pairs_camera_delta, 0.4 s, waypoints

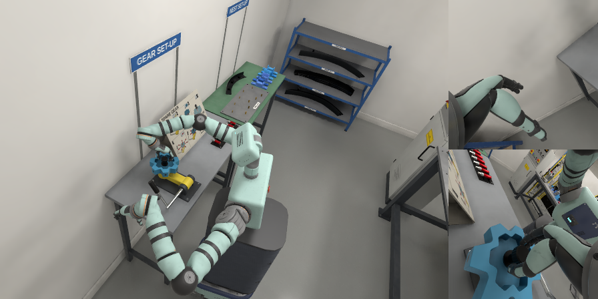R -331 50 1517, -15 72 68, 99 10 12, 43, tips 12 11 104, 17 68 105, 3 67 105. L -393 292 1139, -15 70 69, 96 28 -8, 81, tips 13 10 103, 18 -89 104, 3 -89 105. Base. Camera 1301, 15 -70 -69

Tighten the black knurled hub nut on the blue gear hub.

R: position x=-2 y=+0 z=-1 rotation rx=+9.1 ry=-39.1 rz=-37.8 grip=-1 thumb thumb_x=+0 thumb_y=+0 thumb_z=+0 index index_x=+0 index_y=+0 index_z=+0 middle middle_x=+0 middle_y=+0 middle_z=+0 | L: position x=+0 y=+0 z=+0 rotation rx=+0.0 ry=+0.0 rz=+0.1 | base forward=+0 left=+0 turn_left=+0.0
